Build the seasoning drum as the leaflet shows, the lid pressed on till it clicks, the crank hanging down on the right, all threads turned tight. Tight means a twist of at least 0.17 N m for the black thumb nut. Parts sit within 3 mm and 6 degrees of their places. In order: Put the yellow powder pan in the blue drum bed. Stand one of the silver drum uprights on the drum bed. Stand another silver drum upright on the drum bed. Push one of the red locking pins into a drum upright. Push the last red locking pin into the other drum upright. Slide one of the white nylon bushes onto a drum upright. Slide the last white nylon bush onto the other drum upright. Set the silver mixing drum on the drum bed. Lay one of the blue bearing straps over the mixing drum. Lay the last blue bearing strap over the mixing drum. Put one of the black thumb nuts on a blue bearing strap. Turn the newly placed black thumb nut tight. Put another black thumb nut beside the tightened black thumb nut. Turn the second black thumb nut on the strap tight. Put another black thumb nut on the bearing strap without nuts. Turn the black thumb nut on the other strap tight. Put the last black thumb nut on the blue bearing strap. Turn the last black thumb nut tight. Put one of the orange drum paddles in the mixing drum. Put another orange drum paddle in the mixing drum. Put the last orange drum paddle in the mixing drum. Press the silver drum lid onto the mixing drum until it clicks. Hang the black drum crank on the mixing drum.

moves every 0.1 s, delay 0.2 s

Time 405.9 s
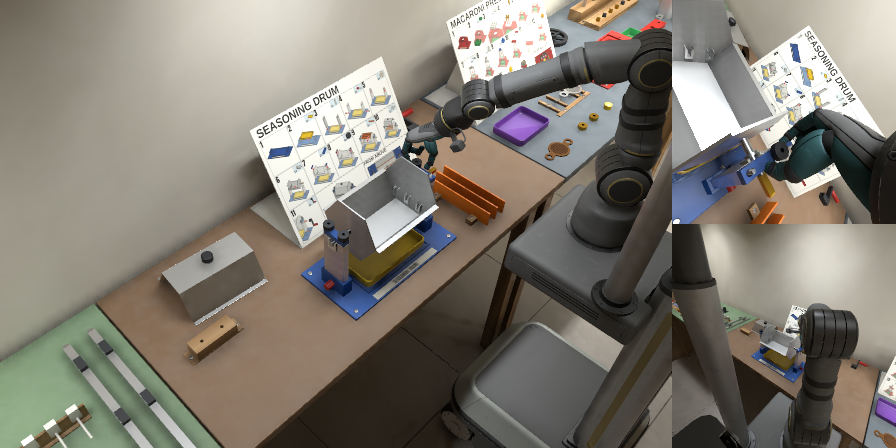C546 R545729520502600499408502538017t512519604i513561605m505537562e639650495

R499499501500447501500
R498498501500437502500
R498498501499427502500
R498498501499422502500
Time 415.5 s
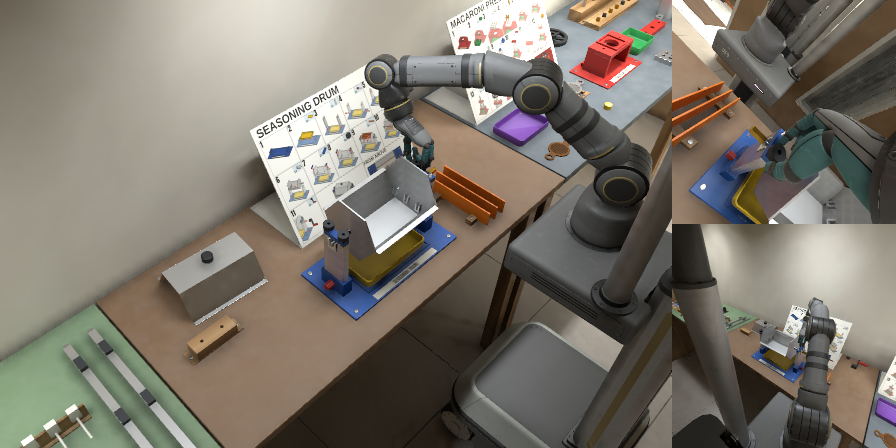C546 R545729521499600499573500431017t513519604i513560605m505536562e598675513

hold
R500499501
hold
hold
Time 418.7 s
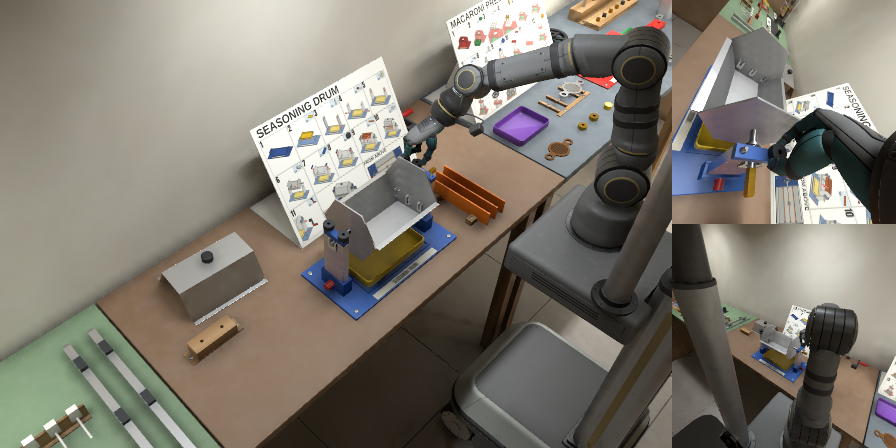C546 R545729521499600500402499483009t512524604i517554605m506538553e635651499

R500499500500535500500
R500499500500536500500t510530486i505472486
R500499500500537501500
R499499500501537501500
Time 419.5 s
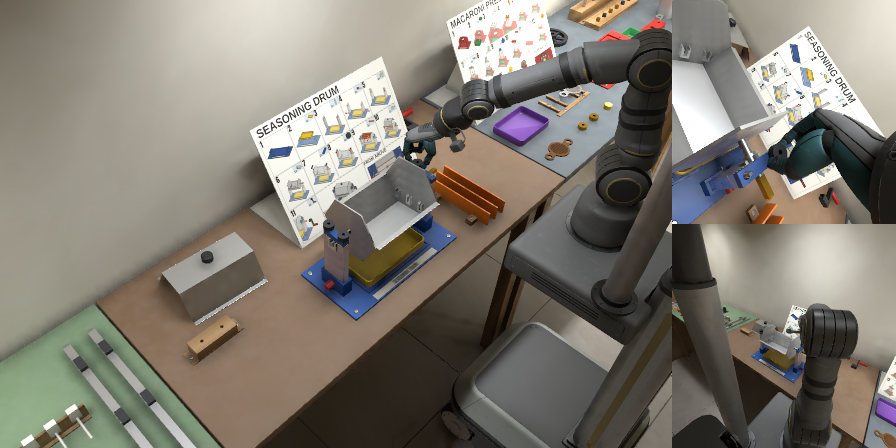C546 R545729520501600499412501547008t512525604i513553605m506538553e639650495

R500499502501539501500
R500499502501539500500
R500499501501539500500
R500499501501538500500
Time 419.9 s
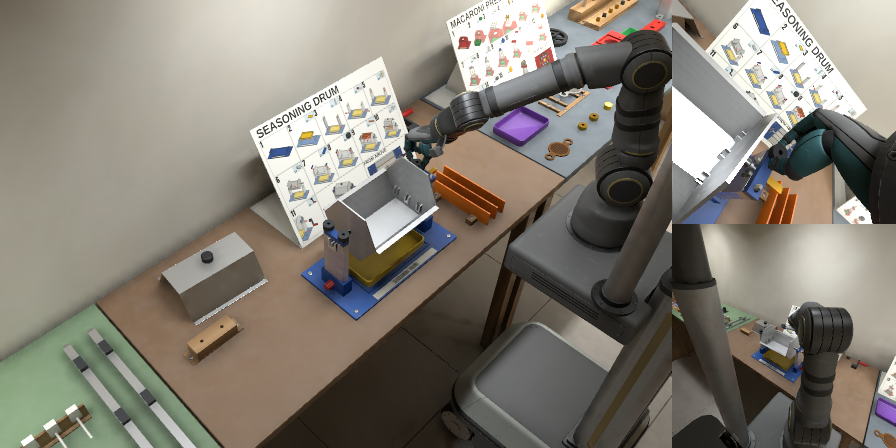C546 R544729520501600500437501578008t511525604i513553605m506538553e635651495

R500499501501534500500
R501499501500526500500
R501499502500520500500t514531485e485505496
R501498502500516500500
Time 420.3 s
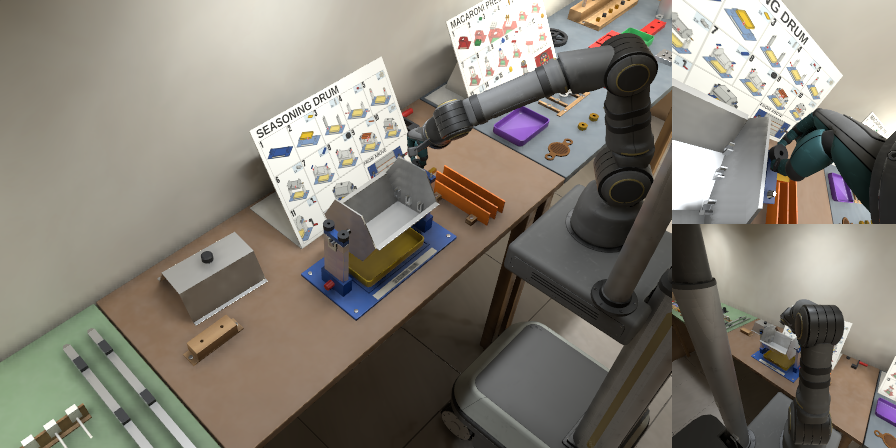C546 R544729520501600500472500596007t507525604i513553605m506538553e627653496

R501499501500514500500
R501499501500513500500
R501499501500513500500
R502499501500513500500t517531485i506473487
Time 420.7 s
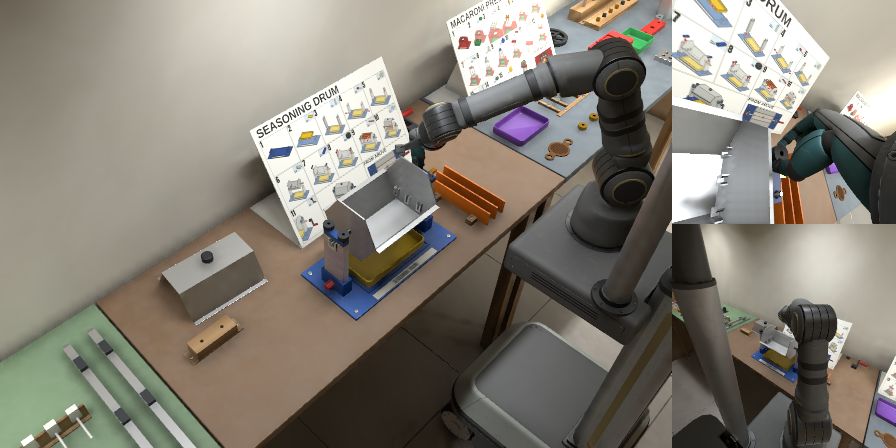C546 R544729521500600500491500600007t506525603i513552605m506538553e623654495

R501499501500514500500
R501499501500513500500
R501499501500513500500
R501499501500513500500
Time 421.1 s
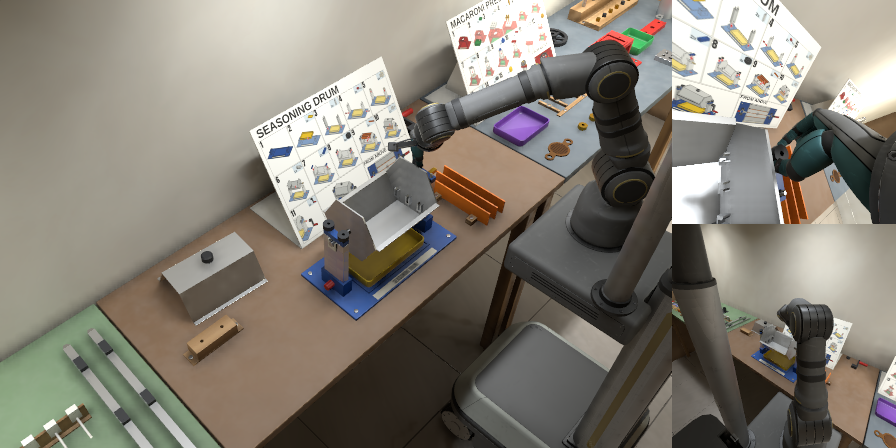C546 R544729521500600500504500600007t506525603i513552605m506538553e620655495

R501499501500514500500t518532484
R501499501500514500500
R501499501500497500500
Rt519532484i505474487
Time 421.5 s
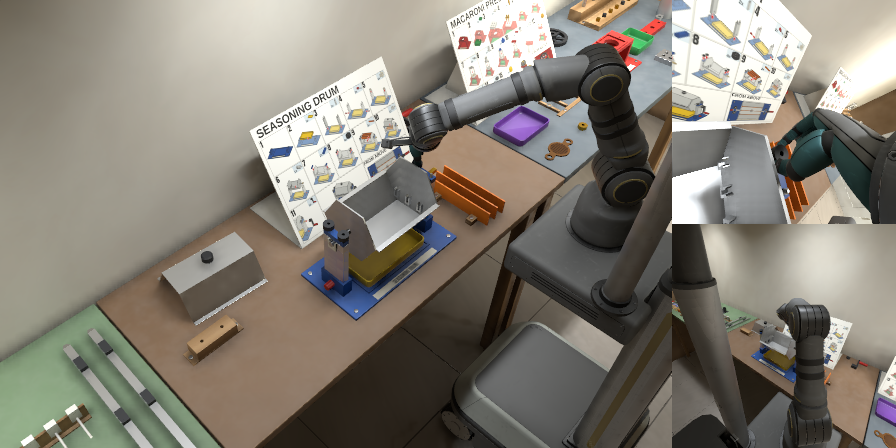C546 R544729521500600500517500599007t506525603i513552605m506538553e617657494

hold
hold
hold
Rt512522492i502480492
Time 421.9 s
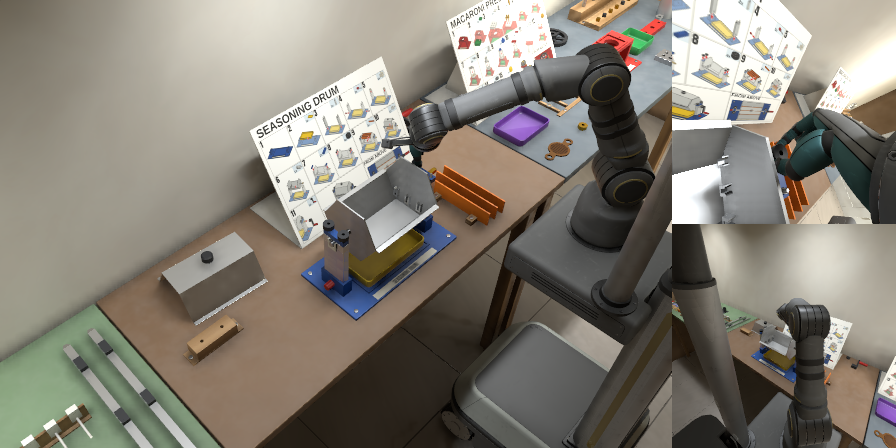C546 R544729521500600500514500599007t508525604i514553605m506538553e617656494

R500498501t503505499i500495499
Rt500499500i500501500
Rt500499500i500501500
Rt501499500i500502500
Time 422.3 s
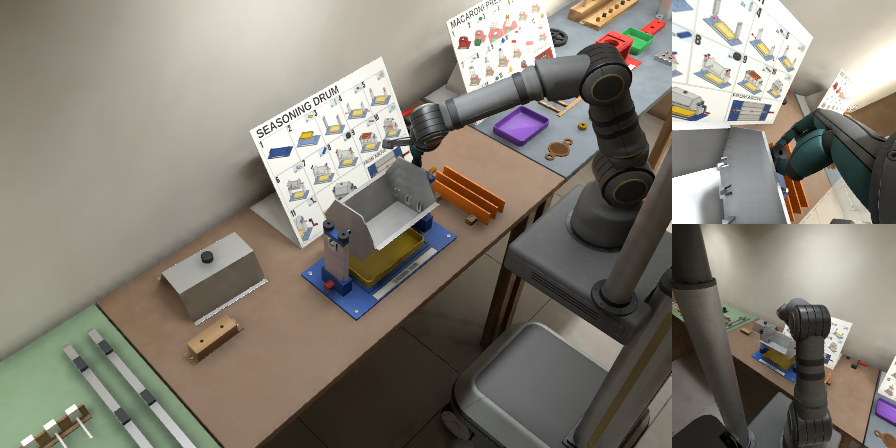C546 R544729521500600500513500599008t508524604i514553605m506538553e618656494

Rt501498500i500502500
R501499500t503493500i500506500m500499502
Rt504494500i499506500m500500505
Rt503497500i499504500m500500505
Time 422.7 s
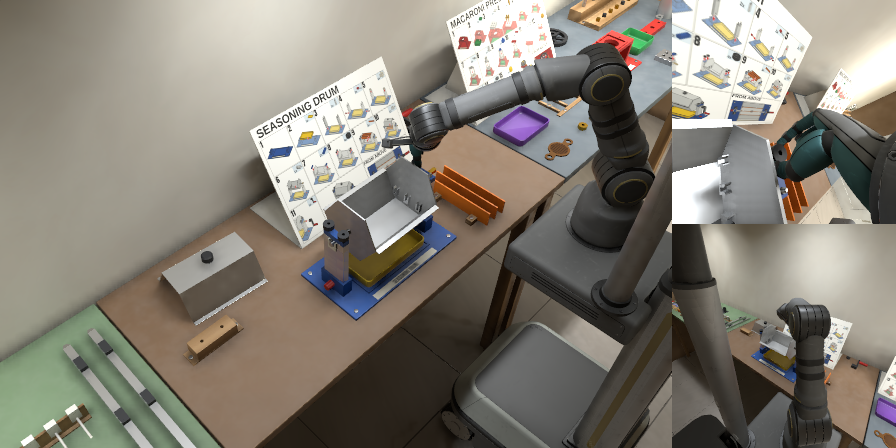C546 R544729521500600500514500599012t508522604i514556605m506538553e618656494

Ri499500500m500500505
Rt501501501m500500504
R500500501m500500504
hold
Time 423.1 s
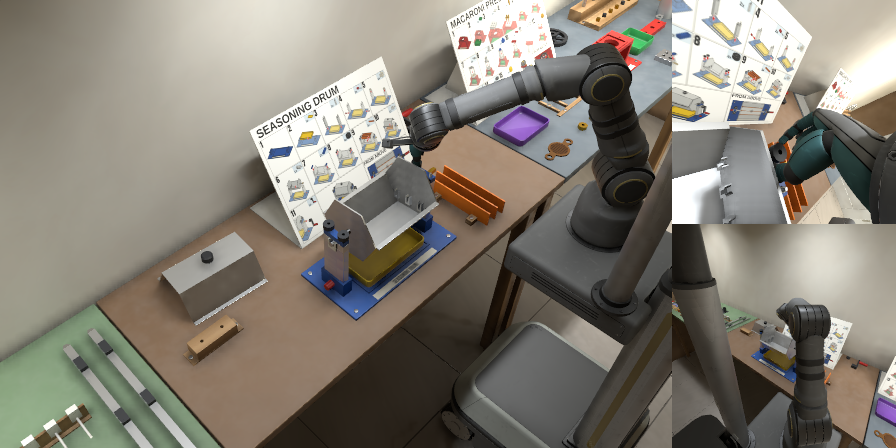C546 R544729521500600500514500599019t511517604i513561605m506537559e618656494

Rt501500500
hold
hold
hold
